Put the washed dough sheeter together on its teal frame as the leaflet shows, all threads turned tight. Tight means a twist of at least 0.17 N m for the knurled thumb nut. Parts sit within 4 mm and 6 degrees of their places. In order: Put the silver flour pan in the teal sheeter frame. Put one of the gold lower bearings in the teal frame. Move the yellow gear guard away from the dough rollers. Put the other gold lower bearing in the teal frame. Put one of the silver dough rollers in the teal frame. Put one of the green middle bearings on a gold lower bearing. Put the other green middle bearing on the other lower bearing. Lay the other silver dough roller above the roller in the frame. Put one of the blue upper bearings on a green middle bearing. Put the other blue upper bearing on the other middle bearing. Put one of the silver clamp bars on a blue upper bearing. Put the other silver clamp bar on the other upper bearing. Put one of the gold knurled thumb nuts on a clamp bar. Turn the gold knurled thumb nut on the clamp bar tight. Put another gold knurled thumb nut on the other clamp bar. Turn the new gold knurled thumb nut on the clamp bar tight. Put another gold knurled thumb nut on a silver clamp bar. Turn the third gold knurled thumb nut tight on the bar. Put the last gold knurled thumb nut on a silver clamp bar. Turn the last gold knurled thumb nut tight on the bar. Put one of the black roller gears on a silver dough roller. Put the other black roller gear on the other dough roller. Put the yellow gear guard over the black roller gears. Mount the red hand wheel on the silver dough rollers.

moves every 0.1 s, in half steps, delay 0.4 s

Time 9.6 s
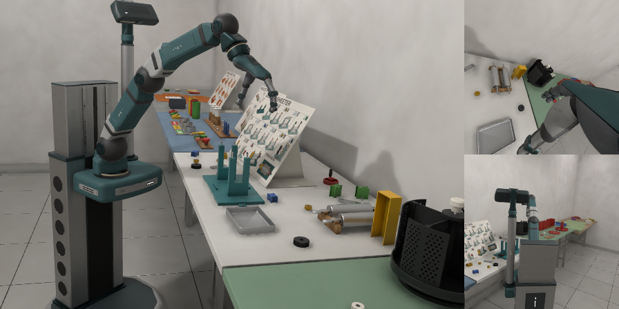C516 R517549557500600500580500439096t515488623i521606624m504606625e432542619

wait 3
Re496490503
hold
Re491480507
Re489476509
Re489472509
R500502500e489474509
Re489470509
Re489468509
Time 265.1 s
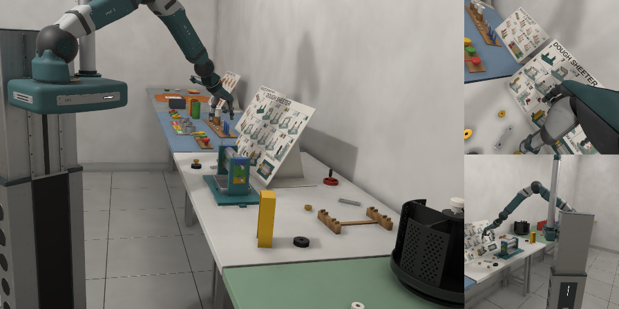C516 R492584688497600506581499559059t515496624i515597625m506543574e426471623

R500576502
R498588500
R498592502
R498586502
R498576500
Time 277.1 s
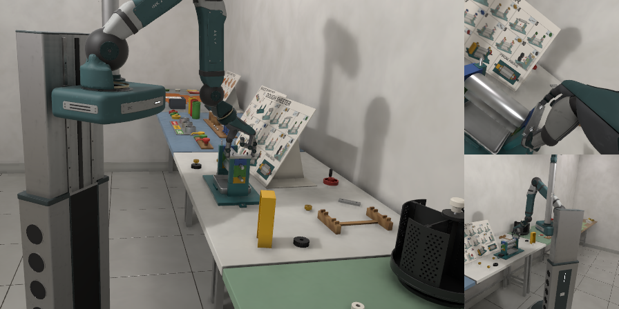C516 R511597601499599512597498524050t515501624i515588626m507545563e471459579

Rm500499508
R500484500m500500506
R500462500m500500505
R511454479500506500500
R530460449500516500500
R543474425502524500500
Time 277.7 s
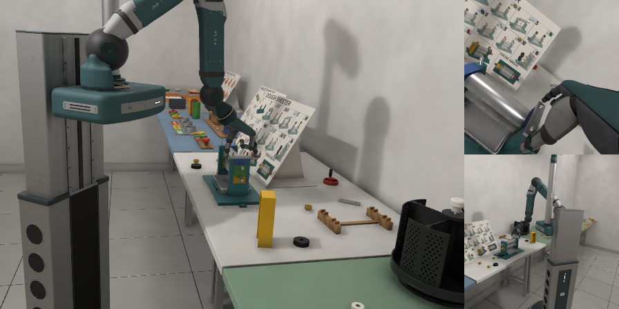C516 R511597601499599512597498524060t515496625i515598626m507543570e471458579

R549490411502528500500
R548500403502528500500
R543502398502530500500
R537502394502530500500
R531502391500528498500
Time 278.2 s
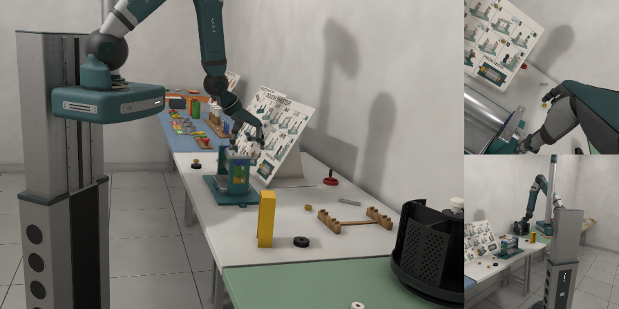C516 R518588590501599513599498511060t515496625i515598626m507543574e467452568

R526504388500528498500
R520504388500530500500
R516502387502528500500
R510502386500528500500
R504504386500528498500
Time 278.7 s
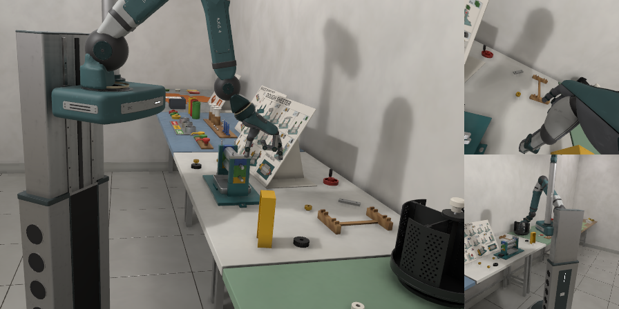C516 R528588563505599514599498483060t515496625i515598626m507543574e471454555

R498504385500528498500
R492502386500528500500
R487502388500528500500
R481502389500528498500
R475502388500528498500
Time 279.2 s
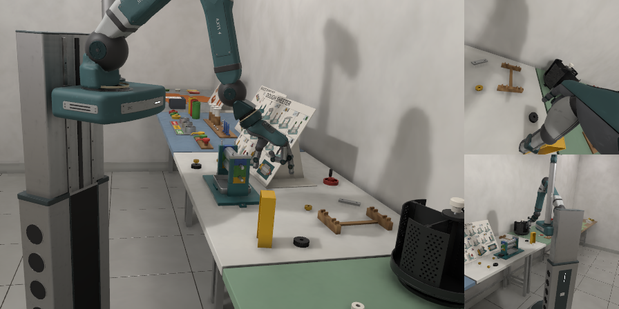C516 R532589534509599514591498458060t515496625i515598626m506543574e471455540

R471504390500526500500
R465504393500526500500
R460502394500526498500
R456502396500526498500
R450502399500526500500
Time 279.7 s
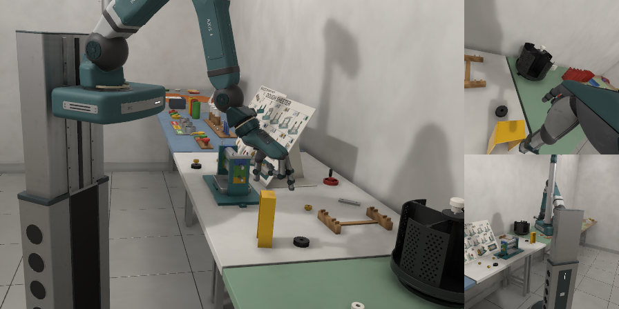C516 R528589505513598513577498436060t515496625i515598626m506543574e467457527

R448502401500526500500
R443502404500526498500
R437502408500526498500
R434502409500524500500
R430502413500524500500
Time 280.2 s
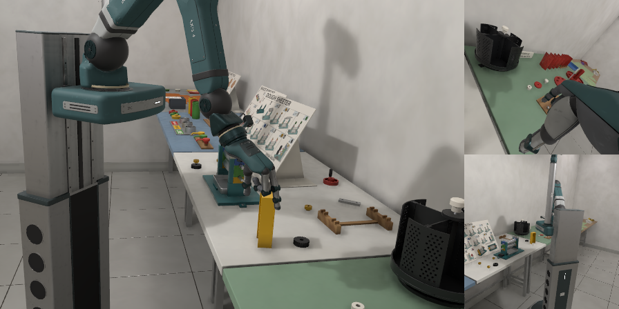C516 R517590478517598510559498419060t515496625i515598626m506543574e461459514

R426502416500524498500
R423502420500524498500
R419502424500524498500
R416502425500524498500
R414502429500524500500
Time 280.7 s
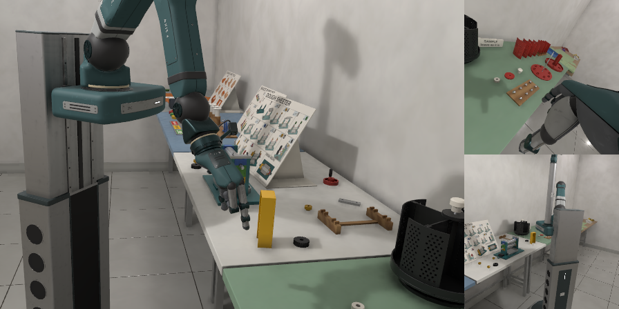C516 R500591454521598507538499407060t515496625i515598626m507543574e452461504

R411500435500524500500
R410500441498522498500
R414502447498522500500
R425502457500518500500
R441500469500514500500
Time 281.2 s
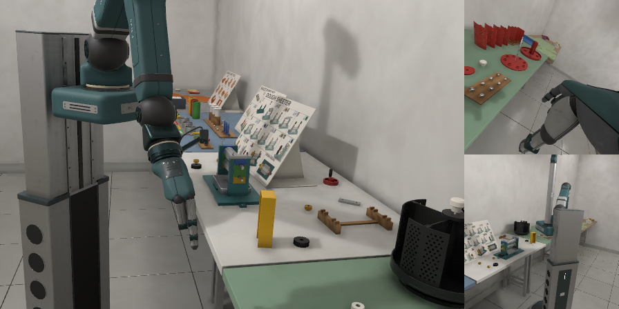C516 R479591434523597503515499401060t515496625i515598626m506543574e441462495

R462500481500508500500
hold
hold
R498500500
hold
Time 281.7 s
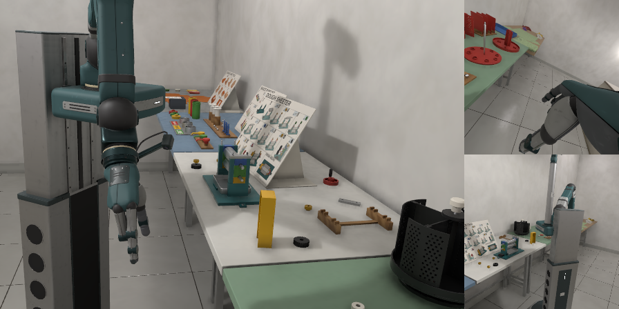C516 R460592422524597499498499400060t515496625i515598626m507543574e432464491

B497500503
B488500511
B477500523
B465499534
R498498504 B455498544
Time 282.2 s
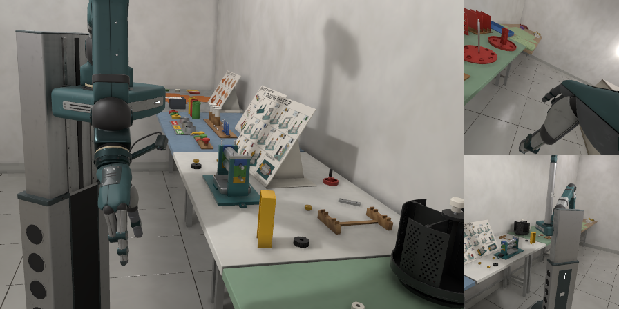C516 R459592422524597498498499400060t515496625i515598626m506543574e432464491

R500498502 B448498550
B442497555
B437496560
B435496561
B435496559
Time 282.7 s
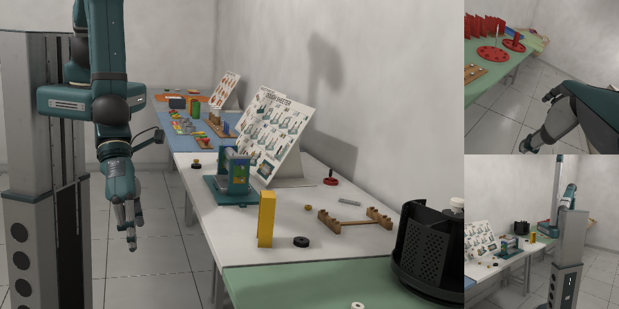C516 R458592438524597502512499401060t515496625i515598626m507543574e422464503

B438497557
R502502500 B443497553
B450497547
B459498538
B469499527
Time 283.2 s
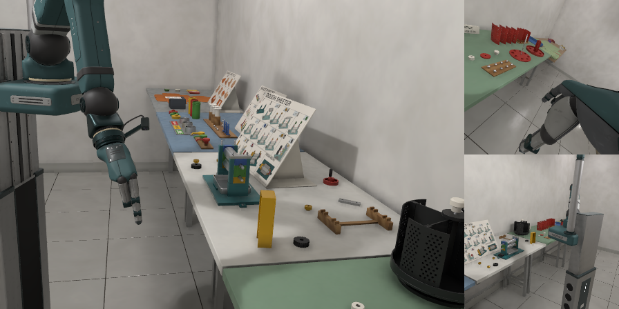C516 R451591465523597507534499406060t515496625i515598626m507543574e401464519

R502502498 B480499518
R502502496 B491499509
B503499505
B513500511
R504500500500500500500 B523500522
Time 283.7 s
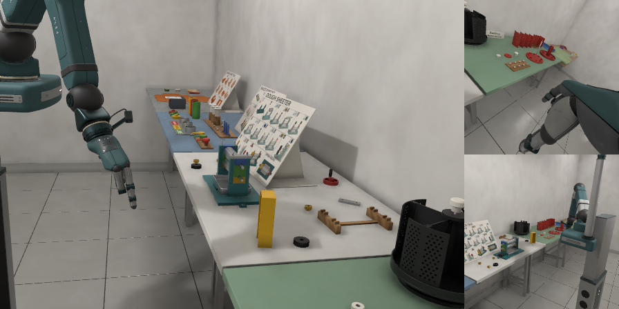C516 R444591479522597510546499411060t515496625i515598626m506543574e387464526

R504500502 B532500532
B541501540
B548502549
R502500502 B554503553
R502500502 B560503557
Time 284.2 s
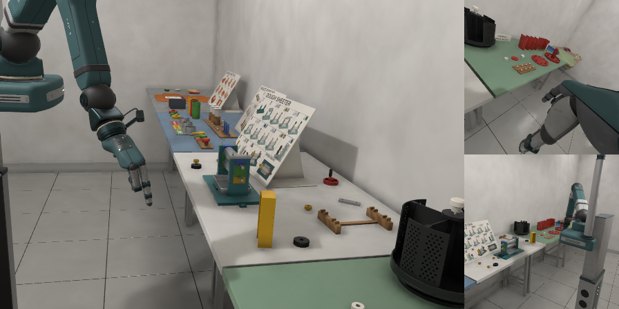C516 R457591486522597511551499414060t515496625i515598626m507543574e398464531

B564503559
B567504563
R500500502 B568504565
B568504563
B566504561
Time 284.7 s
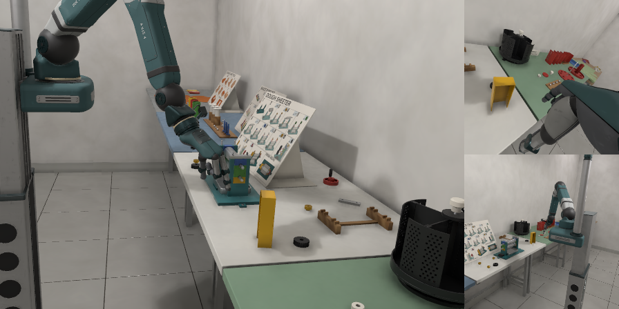C516 R502592521519597515567499426060t515496625i515598626m506543574e435464552

B563504559
B559504554
B553503547
B546502540
R498498498 B538502533
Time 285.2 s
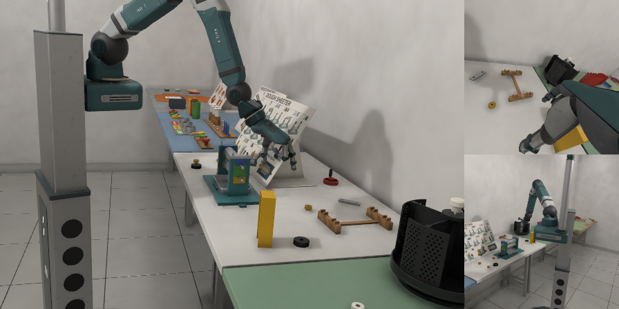C516 R545592572515597519583499444060t515496625i515598626m506543574e472464587

B529502526
B519501517
R498498496 B510501507
hold
R498500498
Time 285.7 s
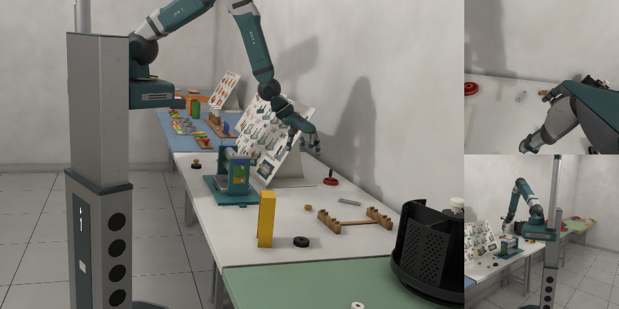C516 R566592610511597521590499457060t515496625i515598626m506543574e491464613

hold
hold
R500500502
hold
hold
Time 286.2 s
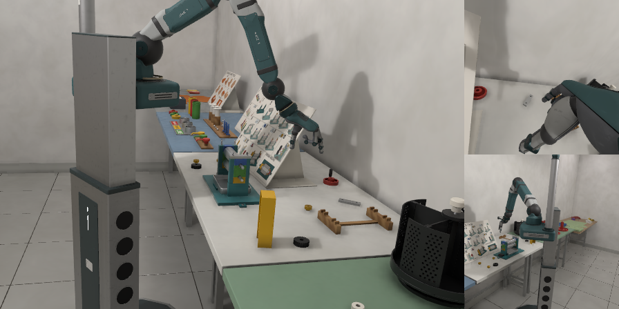C516 R567592613511597521591499458060t515496625i515598626m506543574e493464616

R516512498 B500500500
R537526494
R556540491
R568550486
R574554485
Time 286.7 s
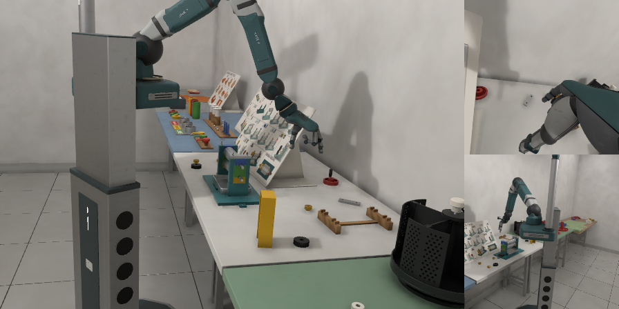C516 R568592613511597521591499458060t515496625i515598626m507543574e494465616

R578556485
R579558483500502498500
R579558481
R575554483
R566548484
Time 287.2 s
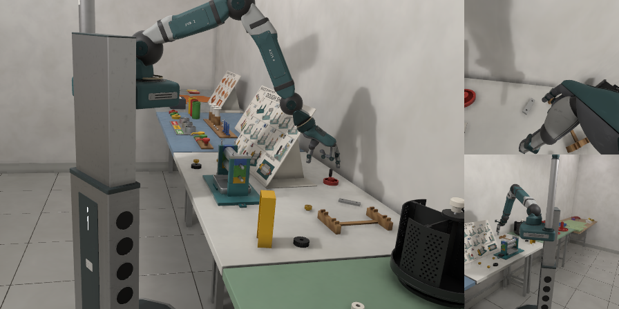C516 R587606610511597521591499458060t515496625i515598626m506543574e504483614

R552538486
R535526490
R519512494
hold
hold
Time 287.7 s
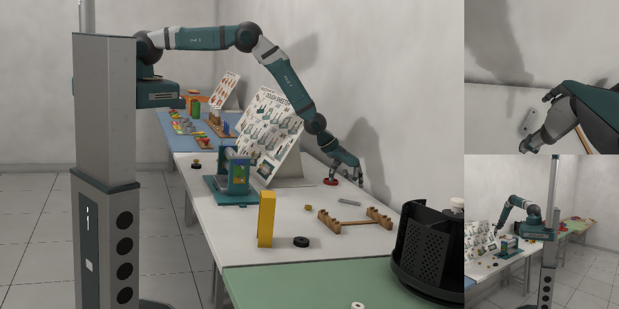C516 R606620606511597521590499457060t515496625i515598626m506543574e511507613

R500500498
hold
hold
R500518500
R500536500
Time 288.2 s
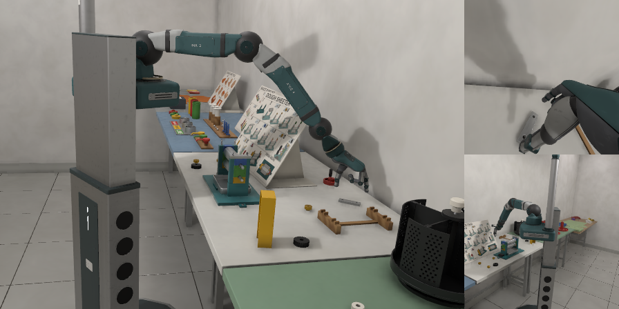C516 R608621605512597521590498457060t515496625i515598626m506543574e511511612

R498544500
R500540498t500501500i500499500
R500532498t500504501i500496501
R500524500t500502500i500498500
R500516500t500503500i500498500
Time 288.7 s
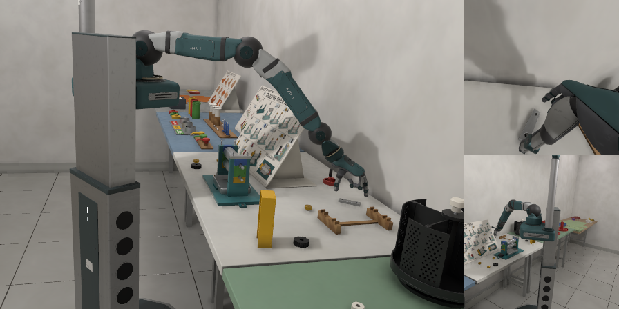C516 R608628605511597521590499457060t515496625i515598626m506543574e511517612

R500508500t500506501i500494501m500500497
Rt500498500i500502500m500500501
R500502500t500503500i500499500m499500500
R500502500t499506500i500495500m500500498
Rt500510501i501491501
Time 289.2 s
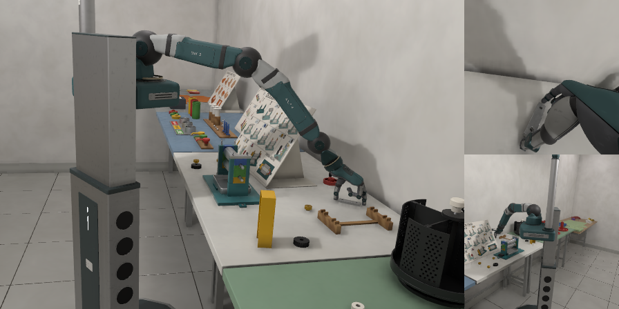C516 R608634605512597521590499457054t516500625i515593626m507543573e511523612

Rt500510500i500492500m500500497
Rt500509500i500494500m500500497
Rm500500497
Rt500510500i501493500m500500497
Rm500500497
Rt500510500m500500497
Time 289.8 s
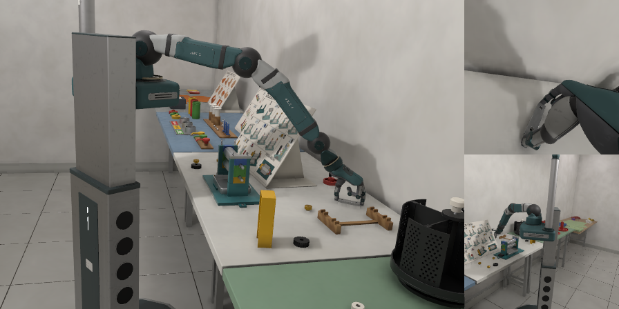C516 R608634605511597521590499457048t516503625i515588626m506543570e511523612

Rt500511500i500492500m500500497
Rm500501498
R500500498i500491500m500501498
hold
hold
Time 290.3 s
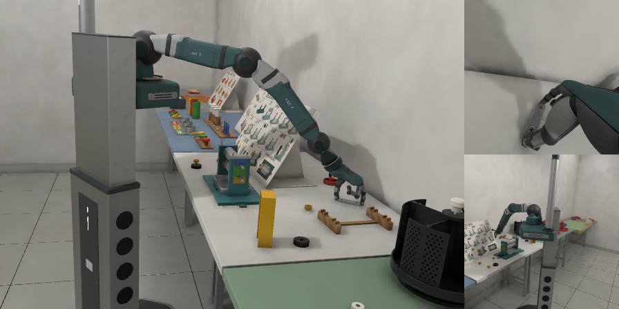C516 R608634605511597521590499457047t516503625i516588626m506544564e511523612

hold
R500478498
R500454500
R498432502
R494416503
R487406506
R476406513
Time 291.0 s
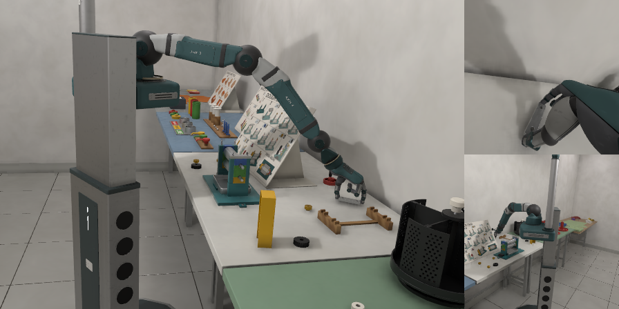C516 R608629605512597521590498457047t515504625i515588626m506544563e511518612

R461412521500498502500
R446422528500496502500
R433436534500496502500
R423450539500496502500
R417458540500494502500
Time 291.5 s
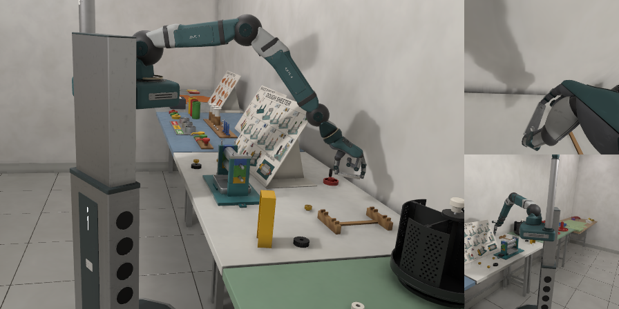C516 R603605608512597521591498458047t515504625i515588626m506544563e508492614

R417462540500494502500
R419464537
R427468534502496502500
R443474525500496502500
R460482517
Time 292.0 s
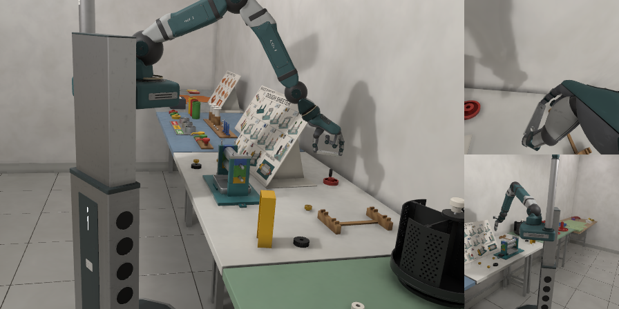C516 R582591617511597521592498462047t515504625i515588626m506544563e497470618

R478492511
hold
hold
R502498502500500500500
hold
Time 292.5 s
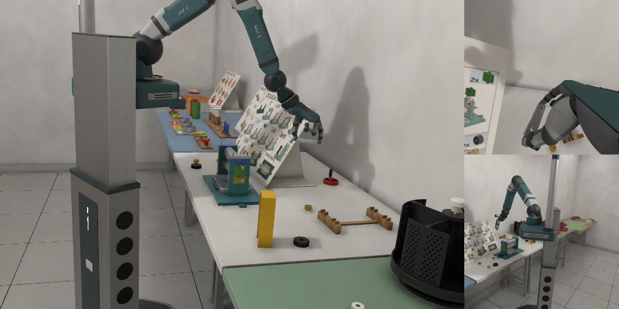C516 R568585622510597522593498464047t515504625i515588626m506544563e490460620

hold
hold
B499500503
B497500506
B495500509
Rt502511500m500501500 B494500512
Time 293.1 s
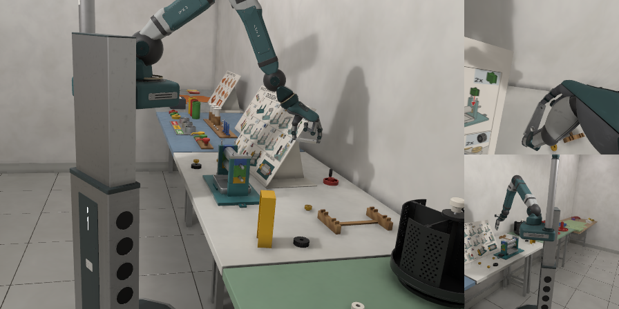C516 R568585623510597522593499464047t515504625i515588626m506544563e490460621

B493500514
B492500515
B491500516
B491500517
B492500517
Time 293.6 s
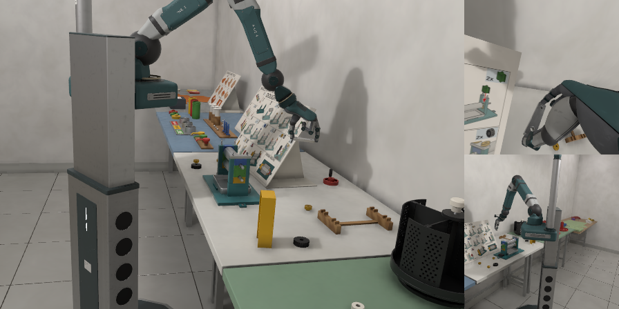C516 R566585626509597523595499468047t516504625i515589626m506545563e488460621

Rt499510500 B492500515
B492500513
B494500512
B495500510
B496500507
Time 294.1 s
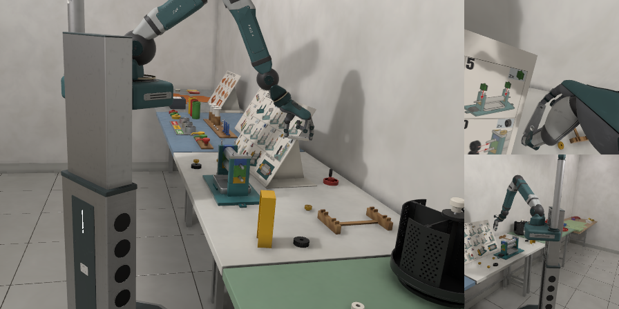C516 R562585632508597523596499473047t516505625i515589626m506545563e484460622

R500500500
hold
B500500500
B499500501
hold
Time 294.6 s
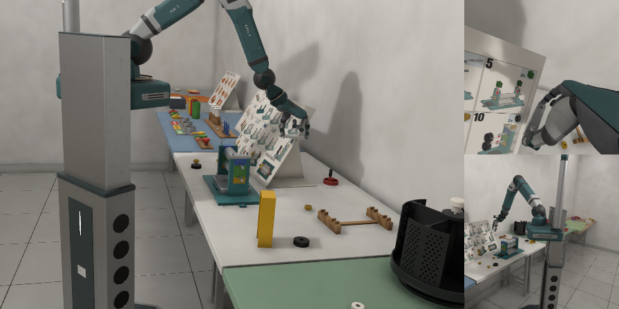C516 R559585635507597523597498477047t515505625i515589626m506545563e482460623

B499500502
B499500503
B498500504
B498500504
B497500505
